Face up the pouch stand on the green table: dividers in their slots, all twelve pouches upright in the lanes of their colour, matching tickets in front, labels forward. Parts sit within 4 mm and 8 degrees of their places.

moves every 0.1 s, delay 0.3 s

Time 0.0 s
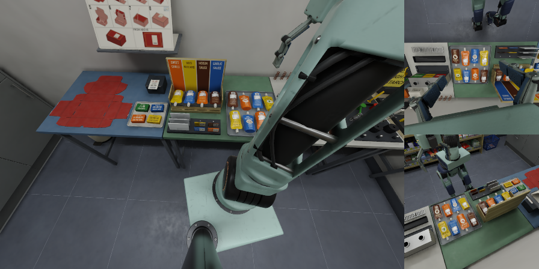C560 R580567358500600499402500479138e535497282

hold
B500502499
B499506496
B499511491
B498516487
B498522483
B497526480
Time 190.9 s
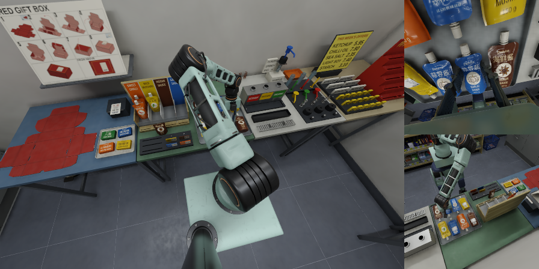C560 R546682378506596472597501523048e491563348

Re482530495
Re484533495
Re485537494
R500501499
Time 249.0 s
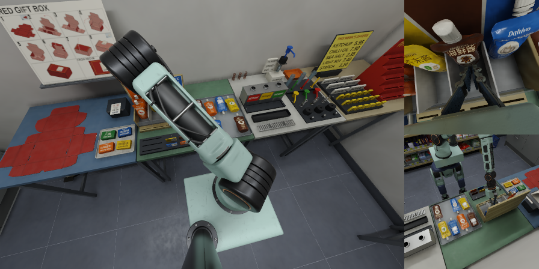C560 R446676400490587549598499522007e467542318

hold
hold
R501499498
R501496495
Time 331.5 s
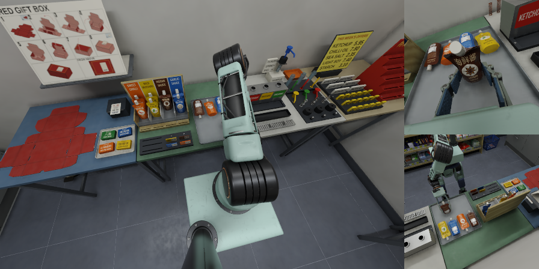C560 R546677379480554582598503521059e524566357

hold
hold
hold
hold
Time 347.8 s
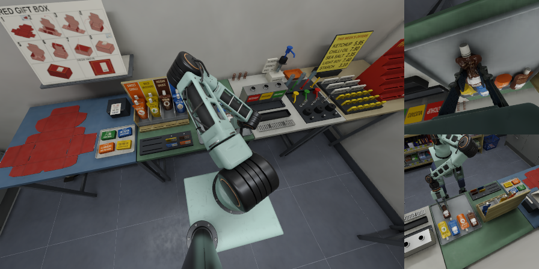C560 R550681376489586551402500480032e489567347

R504483487474500494500e492491491
R506484475473499494500e491504496
R507486467473500494500e491513499
R507488469473500494500e493520503
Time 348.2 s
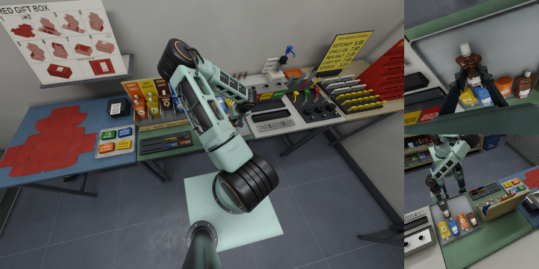C560 R550676377494598521402499480032e485556341

R505490477473500495500e498527508
R502491492473500495500
R499493505473500495500
R497496513473500495500
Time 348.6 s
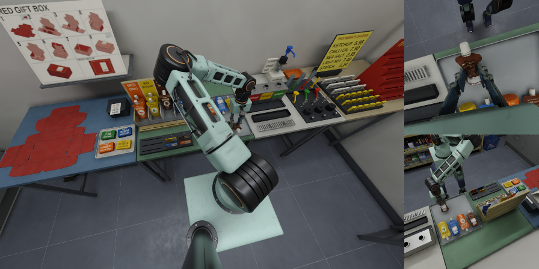C560 R553669365503598481402499480032e481561341

R497499517473500495500
R496502518476500495500
R496503518478500496500
R497503514482501497500
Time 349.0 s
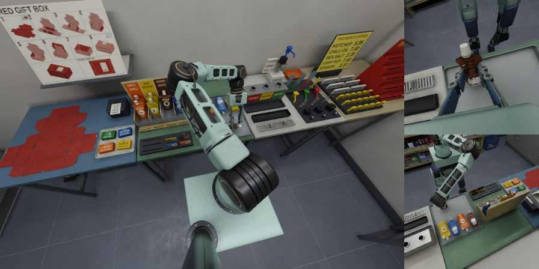C560 R553666366511581443402499480032e486577348

R498503509487501498500e543522510
R498502505493500500500e529508506
R499500503
hold
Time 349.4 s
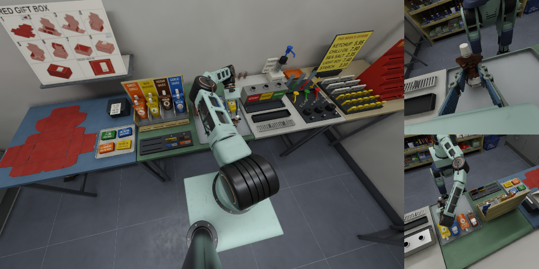C560 R551666373516556419402500481032e505596355

hold
hold
hold
R500501500
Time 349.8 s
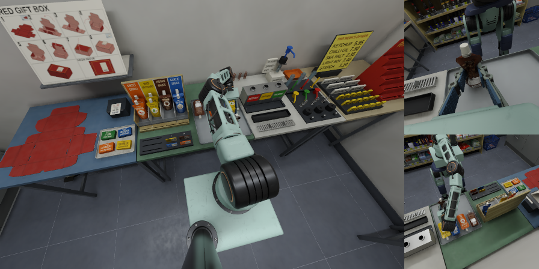C560 R551667375517551415402499480032e513598357

R500502500
R500502500
R500502501
R499501502e506499502
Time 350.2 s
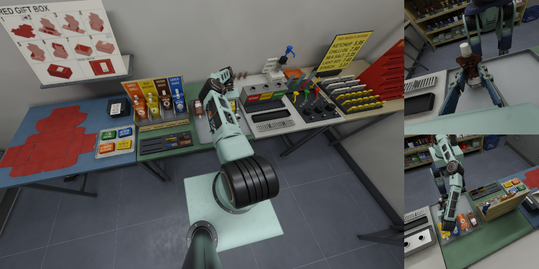C560 R551667375516551416402499480032e512598357

R499501502e506498502
hold
hold
hold
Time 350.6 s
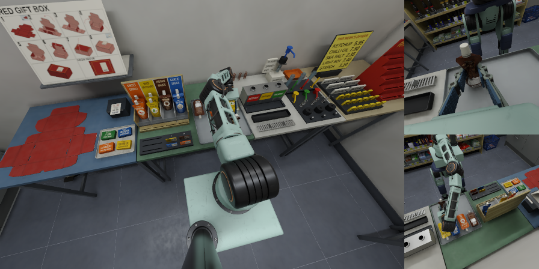C560 R551668375516551415402499481032e514598357

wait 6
R500500500500500500507
hold
hold
hold
hold
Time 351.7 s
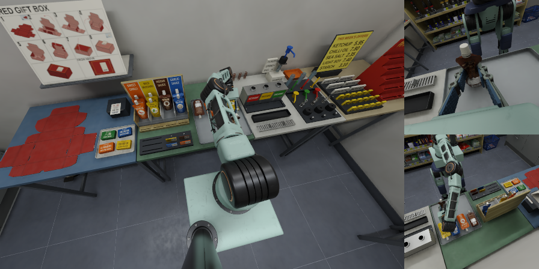C560 R551668375516551416402499481034e515598357

hold
R500500500500500500504
hold
hold
hold
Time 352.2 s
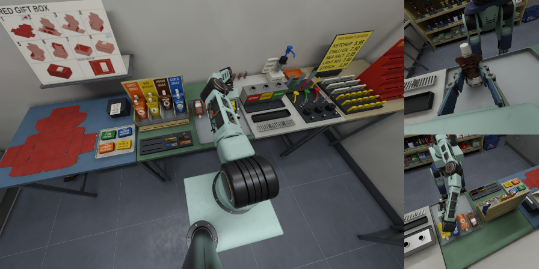C560 R551668375516551416402499481040e515598357

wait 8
R500500500500500500507
hold
hold
hold
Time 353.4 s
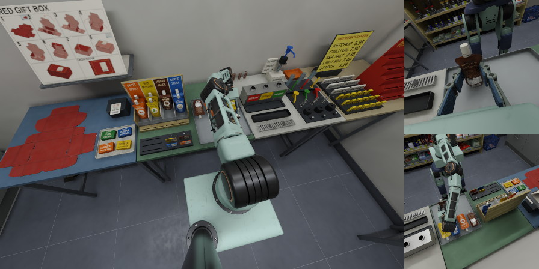C560 R551668375516551416402499481044e515598357

hold
hold
R500500500500500500505
hold
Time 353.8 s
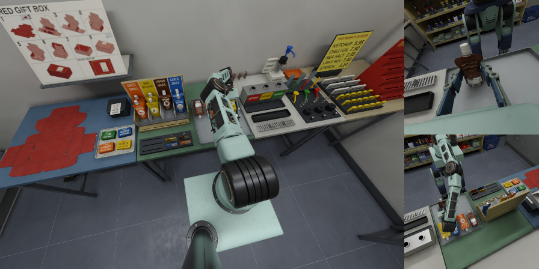C560 R551668375516551416402499481051e515598357

hold
hold
hold
hold
hold
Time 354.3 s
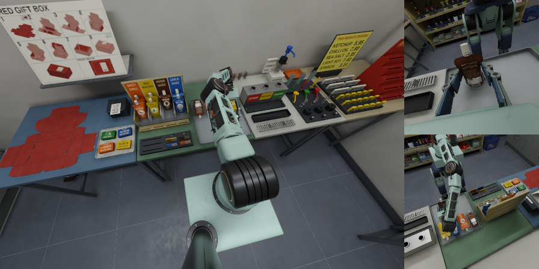C560 R551668375516551416402499481056e515598357

hold
hold
hold
hold
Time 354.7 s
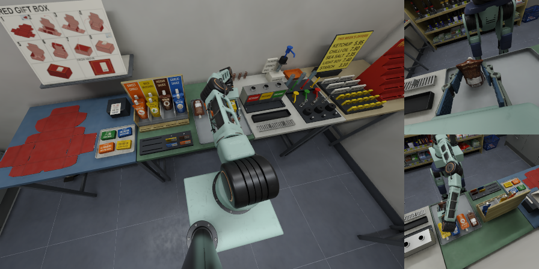C560 R551668375516551416402499480056e515598357

hold
hold
hold
R500500500500500500506
